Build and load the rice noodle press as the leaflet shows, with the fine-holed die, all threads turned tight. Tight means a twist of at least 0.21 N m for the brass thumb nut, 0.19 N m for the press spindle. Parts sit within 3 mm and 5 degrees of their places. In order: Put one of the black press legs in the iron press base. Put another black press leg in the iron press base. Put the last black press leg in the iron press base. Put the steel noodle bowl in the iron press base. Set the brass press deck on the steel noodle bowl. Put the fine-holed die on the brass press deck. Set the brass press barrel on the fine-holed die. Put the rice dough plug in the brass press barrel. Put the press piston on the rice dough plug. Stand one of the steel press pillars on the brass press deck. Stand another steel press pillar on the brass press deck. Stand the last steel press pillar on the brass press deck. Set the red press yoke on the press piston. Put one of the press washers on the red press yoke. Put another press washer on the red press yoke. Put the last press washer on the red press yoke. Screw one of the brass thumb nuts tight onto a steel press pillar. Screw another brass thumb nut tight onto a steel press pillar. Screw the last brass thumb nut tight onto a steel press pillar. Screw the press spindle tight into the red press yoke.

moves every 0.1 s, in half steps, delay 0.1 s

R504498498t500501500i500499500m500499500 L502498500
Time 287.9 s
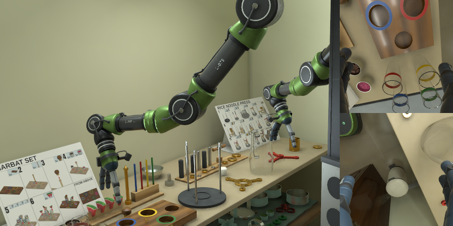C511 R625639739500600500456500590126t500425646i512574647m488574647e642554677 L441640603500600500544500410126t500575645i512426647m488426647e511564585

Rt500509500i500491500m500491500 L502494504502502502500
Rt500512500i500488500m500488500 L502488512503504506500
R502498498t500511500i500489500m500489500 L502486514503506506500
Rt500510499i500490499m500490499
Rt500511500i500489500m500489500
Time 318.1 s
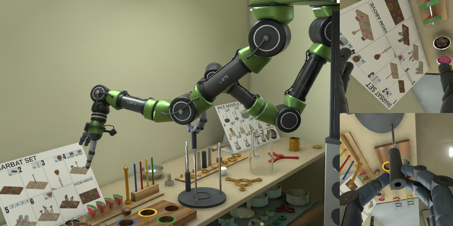C511 R517603670482596479566496425014t500484645i512515647m488514646e611597672 L411618651456587521526535410126t500575645i512426647m488426647e511572622

R504512501500500498500
R504512499
R504512499
R504512499
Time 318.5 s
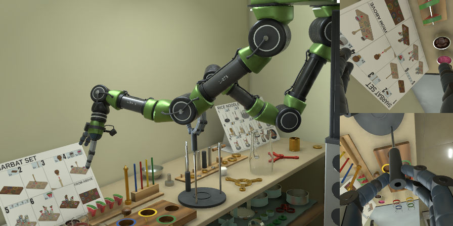C511 R517605670483596479565495425014t500484645i512515647m488514646e611597673 L411618651456587521526535410126t500575645i512426647m488426647e511572622

R504510499
hold
hold
hold
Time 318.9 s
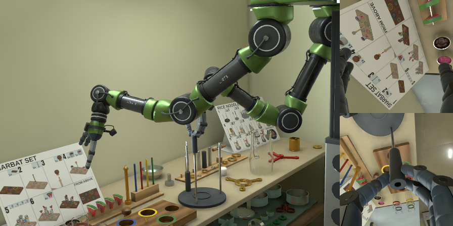C511 R517607670483596479565495425014t500484645i512515647m488514646e612597673 L411618651456587521526535410126t500575645i512426647m488426647e511572622

hold
R502506502t500510497i500490497m500492497
R502514502t500511496i500490496m500491497
R504526501
R504534499
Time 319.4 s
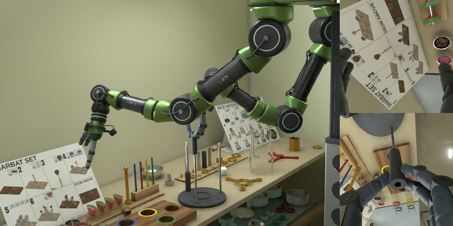C511 R517609670483596479566495425013t500484645i512515647m488513646e612598673 L411618651456587521526535410126t500575645i512426647m488426647e511572622

R504548499
R504560499
R504570499499500504500
R504576501497500506500
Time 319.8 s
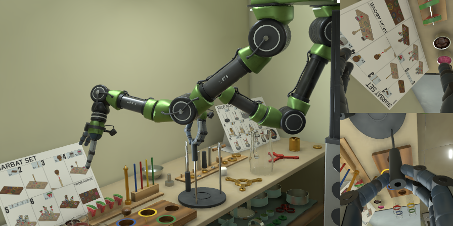C511 R517617670484596479566495425013t500484645i512515647m488513646e616599673 L411618651456587521526535410126t500575645i512426647m488426647e511572622

R504576501493500509500
R504576503491500511500
R506576501490502513500
R506576501488502514500
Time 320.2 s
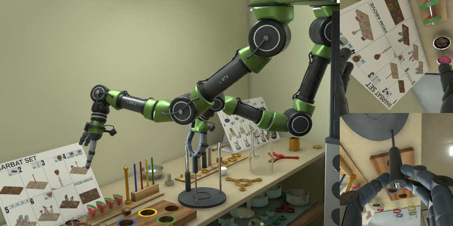C511 R517630670479595476566495425013t500484645i512515647m488513646e622602674 L411618651456587521526535410126t500575645i512426647m488426647e511572622

R506576501489502511500
R504576501491500509500
R504576499495500507500
R502576500
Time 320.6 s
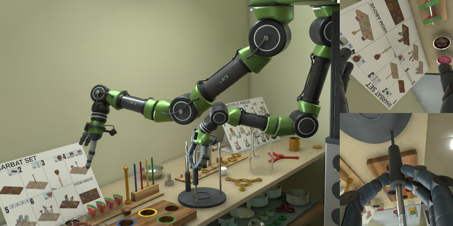C511 R517643670474592470566495425013t500484645i512515647m488514647e629604675 L411617651456587521526535410126t500575645i512426647m488426647e511572622

R502576502
R502574502
R504562499
R504550499
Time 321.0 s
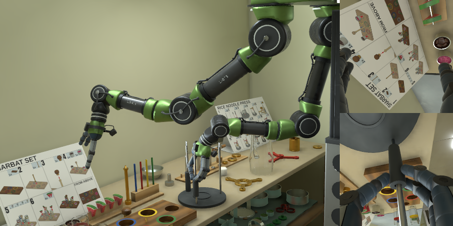C511 R517656670473591470566495425014t500484645i512515647m488514647e631604675 L411618651456587521526535410126t500575645i512426647m488426647e511572622

R504536499
R502526500
R502516500
hold
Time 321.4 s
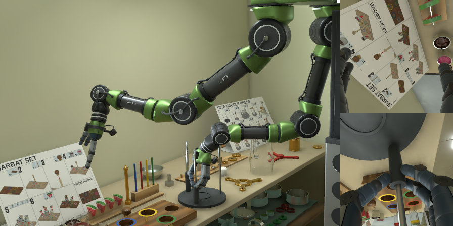C511 R517662670473591470566495425014t500484645i512515647m488514647e631604675 L411618651456587521526535410126t500575645i512426647m488426647e511572622

hold
Rm500490495
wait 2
Rt500506498i500495499m500495498
Rt500501500i500500501m500500501
Rt500498500i500501500m500502500
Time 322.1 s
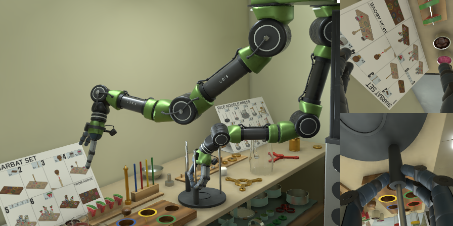C511 R517663670473591470566495425014t500484645i512515647m488514646e631604675 L411618651456587521526535410126t500575645i512426647m488426647e511572622

Rt500497500i500503500m500502500
Rt500496499i500504499m500503499
Rt500492500i500508500m500510500
Rt500494500i500507500
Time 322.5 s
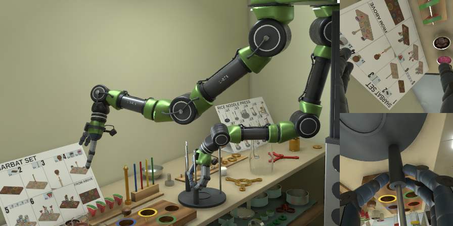C511 R517663670472591470566495425021t500480645i512519646m488517647e631604675 L411618651456587521526535410126t500575645i512426647m488426647e511572622

Rm500506500
Ri500502500
hold
R504492501
R507478505
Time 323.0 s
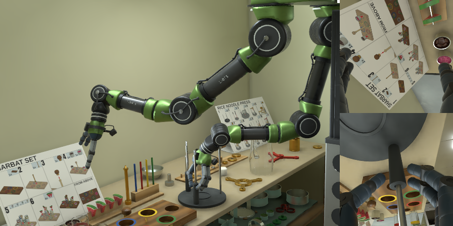C511 R517663670472591470566495425033t500475645i512525647m488524647e631604675 L411617651456587521526535410126t500575645i512426647m488426647e511572622

R507458505498500502500
R504440503497502504500
R493420495493504511500
R474400485486508518500
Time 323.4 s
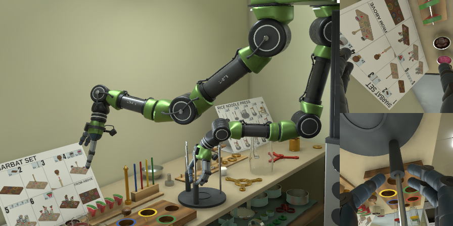C511 R518656671471591469565495424033t500475645i512525647m488524647e632604675 L411618651456587521526535410126t500575645i512426647m488426647e511572622

R457376477479512527500
R446356475472516532500
R447340483466518535500
R451332496462520535500
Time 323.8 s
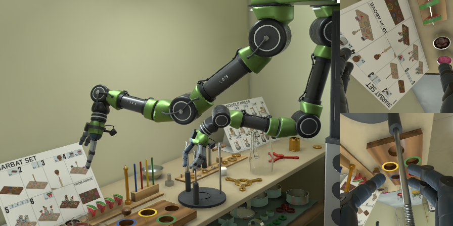C511 R510636667456581462560495420033t500475645i512525647m488524647e631604675 L411618651456587521526535410126t500575645i512426647m488426647e511572622

R459336525462522535500
R467348561464526531500
R479384604468530520500
R491428638477532509500
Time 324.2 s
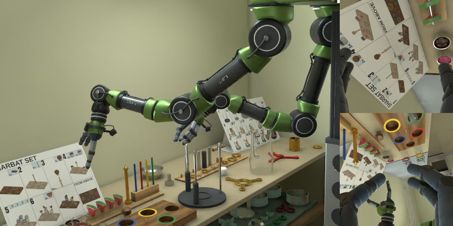C511 R503610671437562454551488415033t500475645i512525647m488524647e628604677 L411617651456587521526535410126t500575645i512426647m488426647e511572622

R504478661486530498500
R516518669495526489500
R526546670500522484500
R535562665503520479500
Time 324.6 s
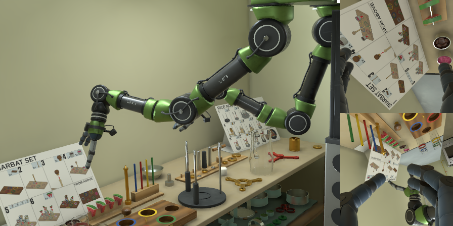C511 R502606697430559460536481409033t500475645i512525647m488524647e625602682 L411618651456587521526535410126t500575645i512426647m488426647e511572622

R546574657505518475500
R554578652507516473500
R561580649509514473500
R569580646509514473500
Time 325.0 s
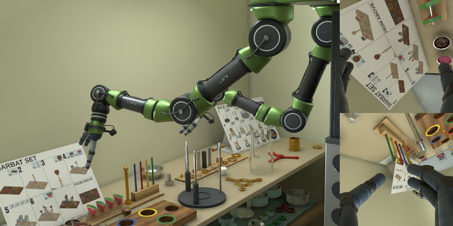C511 R509618723436569467525479406033t500475645i512525647m488524647e625601688 L411617651456587521526535410126t500575645i512426647m488426647e511572622

R577582643511512472500
R583580641510510470500
R585574640513508472500
R587568642513506472500
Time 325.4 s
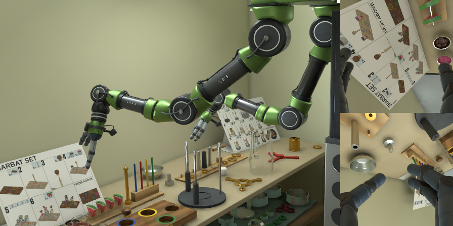C511 R521632747446580475516480403033t500475645i512525647m488524647e625600694 L411617651456587521526535410126t500575645i512426647m488426647e511572622

R583560645517506474500
R574546650523504477500
R550542641528502482500
R521544618529500490500
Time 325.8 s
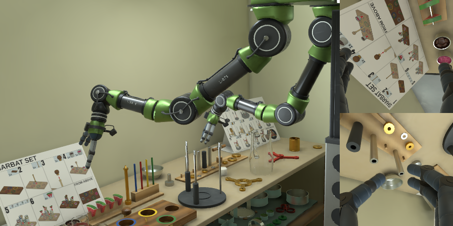C511 R534642771457589484511488401033t500475645i512525647m488524647e624598702 L411617651456587521526535410126t500575645i512426647m488426647e511572622

R500548583524500497500
R494550545
R496540519
hold
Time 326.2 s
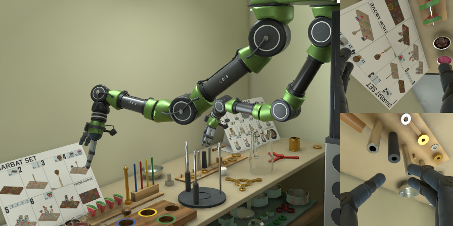C511 R535650785460591494511499401033t500475645i512525647m488524647e621595709 L411617651456587521526535410126t500575645i512426647m488426647e511572622

hold
R502500498
hold
hold
hold
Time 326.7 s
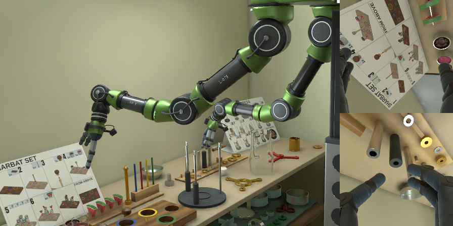C511 R535652785459591495511500401033t500475645i512525647m488524647e621595709 L411617651456587521526535410126t500575645i512426647m488426647e511572622

R500516500502500500500
R500532500t500503499i500497499m500497499
R500546500t500502500i500498500m500498500
R500550500t500503499i500497499m500497499
R502544500t500507499i500494499m500494499
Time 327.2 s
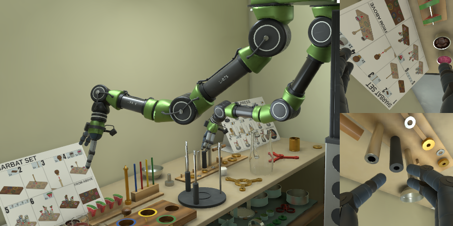C511 R535656785460591496511500401030t500476645i512523646m488523646e620594709 L411617651456587521526535410126t500575645i512426647m488426647e511572622

R502536500t500501500i500499500m500499500
R504522498t500498501i500501501m500502501
Ri500503501m500503501
hold
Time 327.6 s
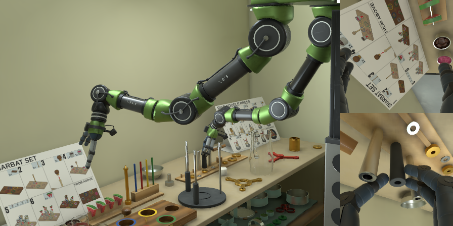C511 R535663785460591496511500401025t500479645i512521646m488521646e619593710 L411617651456587521526535410126t500575645i512426647m488426647e511572622

hold
R502498500
hold
Rt500504500i500495500m500495500
hold
Rt500504500i500495500m500495500
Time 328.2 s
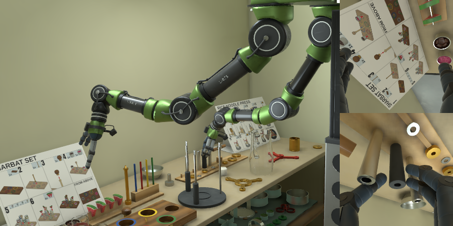C511 R535663785460591496511500401027t500477645i512522647m488521647e619593710 L411617651456587521526535410126t500575645i512426647m488426647e511572622

Rt500504500i500495500m500495500
Rt500504500i500495500m500495500
Rt500499500i500499500m500495500
Rt500501499i500498499m500499499
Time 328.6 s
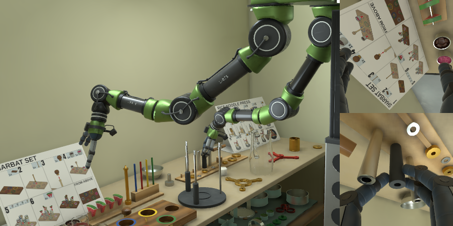C511 R535663785460591496511500401018t500482646i512517647m488515647e619593710 L411617651456587521526535410126t500575645i512426647m488426647e511572622

Rt500505498i500496498m500497498
Rt500509497i500494498m500496498
Rt500507498i500495498m500497499
hold
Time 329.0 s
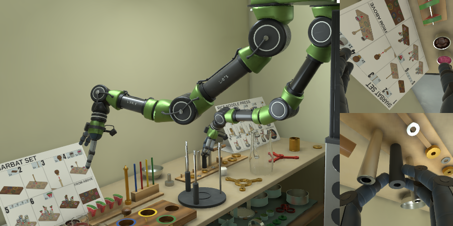C511 R535663785460591496511500401016t500482645i512516647m488515646e619593710 L411618651456587521526535410126t500575645i512426647m488426647e511572622

Rm500496499
hold
hold
R502484500
R502468500
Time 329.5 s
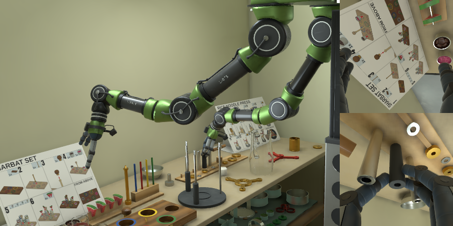C511 R535663785460591496511500401016t500482645i512516647m488515646e619593710 L411617651456587521526535410126t500575645i512426647m488426647e511572622

R502446500
R504426498500498500500
R505400491500496500500i500494498
R504378483500492500500t500507498i500493498m500495498
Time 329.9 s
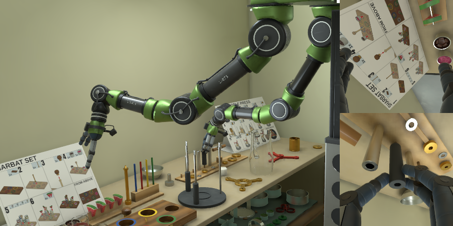C511 R535657785460591496511500401016t500482645i512516647m488515646e620594709 L411617651456587521526535410126t500575645i512426647m488426647e511572622

R506358467500488498500t500508498i500492498m500494498
R508350449502482498500
R510350422502478498500
R511360400502474498500i500492497
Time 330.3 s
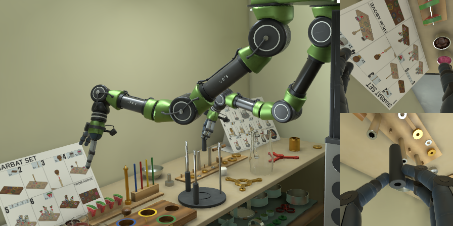C511 R535636781461592494516501401016t500483645i512516647m488515646e622596706 L411617651456587521526535410126t500575645i512426647m488426647e511572622

R514378375499470496500
R514394361499468496500
R517414347499466496500
R518428340499464496500
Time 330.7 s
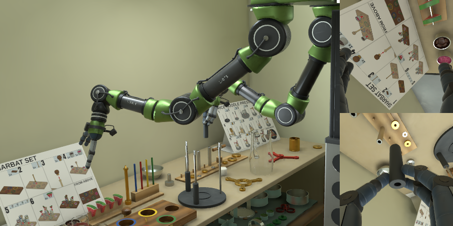C511 R537616763463592490531502405015t500483645i512516647m488514646e624599700 L411617651456587521526535410126t500575645i512426647m488426647e511572622

R519442334499464496500
R519452332499464496500
R518458328499464496500
R518464328501462496500
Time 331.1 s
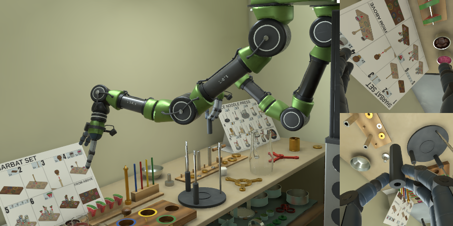C511 R539605737468593484548502413015t500483645i512516647m488514646e627602692 L411617651456587521526535410126t500575645i512426647m488426647e511572622

R519466330501462496500
R518470338501462496500
R518476355499464496500
R515486379499468496500
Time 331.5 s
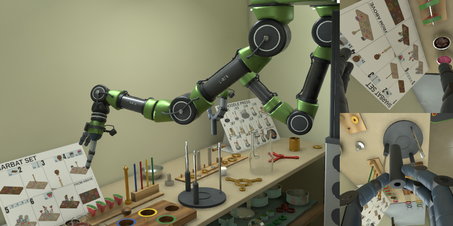C511 R542600710473594480565502424015t500483645i512516647m488514646e630604684 L411617651456587521526535410126t500575645i512426647m488426647e511572622

R511502416499474496500
R508516449499482496500
R505518477498490498500
hold
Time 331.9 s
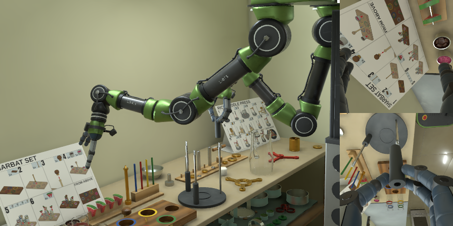C511 R544599693479595476576501435015t500483645i512516647m488514646e632604680 L411618651456587521526535410126t500575645i512426647m488426647e511572622

R504504498
hold
hold
hold
